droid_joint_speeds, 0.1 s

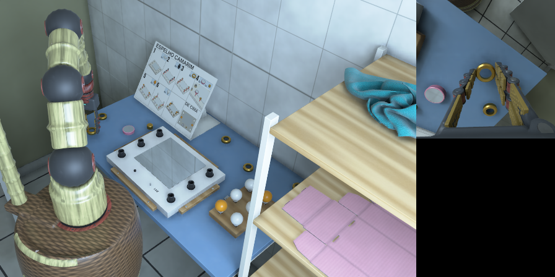R joints -34 32 30 86 0 30 21, 528 334 49, 1 1 -100, -22 98 0, 42. Torso joints 296. Base. Camera -645 -665 1307, 70 27 -66, 40 -92 5

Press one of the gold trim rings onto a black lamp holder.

[0.23, -0.44, 0.13, 0.47, 0.00, -0.16, -0.24, 0.75, 0.000, 0.000, 0.000, 0.00]
